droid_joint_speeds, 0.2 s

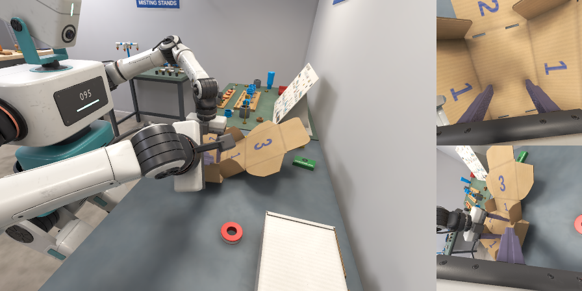R joints 96 53 -88 87 -45 61 -159, 542 -121 947, 14 79 -59, 16 -61 -78, 0. L joints 114 14 -118 81 -63 74 -39, 505 67 820, 0 0 -100, 99 -10 0, 80. Torso joints 215. Base. Camera 612 -553 1255, -9 85 -52, 99 12 3

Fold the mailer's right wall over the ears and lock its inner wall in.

[0.43, -0.17, -0.12, 0.04, -0.31, 0.32, 0.56, 0.81, 0.20, 0.28, 0.21, -0.21, 0.19, 0.41, -0.39, 0.31, 0.001, 0.000, 0.000, 0.00]
